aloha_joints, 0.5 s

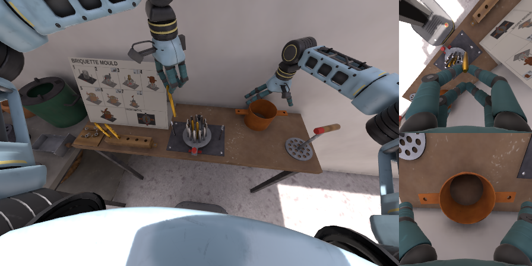R joints 92 35 -95 64 93 -86 -64, 594 -244 935, 1 0 -100, -7 100 0, 112, tips 19 -91 115, 19 94 113, -19 94 113, -19 -93 114. L joints 118 36 -98 97 113 -97 -76, 457 127 1100, 0 1 -100, 72 70 0, 6, tips 19 10 130, 19 -11 130, -19 -4 130, -19 7 130. Torso joints 682. Base. Head 7 57. Camera 124 8 1368, 53 6 -84, 12 -99 0
[2.058, 0.628, -1.708, 1.686, 1.975, -1.685, -1.320, 0.05, 0.019, 0.010, 0.130, 0.019, -0.011, 0.130, -0.019, -0.004, 0.130, -0.019, 0.007, 0.130, 1.600, 0.606, -1.666, 1.123, 1.624, -1.502, -1.124, 1.00, 0.019, -0.091, 0.115, 0.019, 0.094, 0.113, -0.019, 0.094, 0.113, -0.019, -0.093, 0.114, 0.682, 0.000, 0.000, 0.000, 0.119, 1.002]

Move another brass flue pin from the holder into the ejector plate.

[2.029, 0.408, -1.736, 1.508, 1.988, -1.620, -1.022, 0.00, 0.019, 0.000, 0.126, 0.019, 0.004, 0.123, -0.019, 0.012, 0.122, -0.019, -0.009, 0.123, 1.599, 0.606, -1.666, 1.124, 1.623, -1.500, -1.123, 1.00, 0.019, -0.094, 0.112, 0.019, 0.094, 0.113, -0.019, 0.094, 0.113, -0.019, -0.094, 0.113, 0.683, 0.000, 0.000, 0.000, 0.119, 1.002]
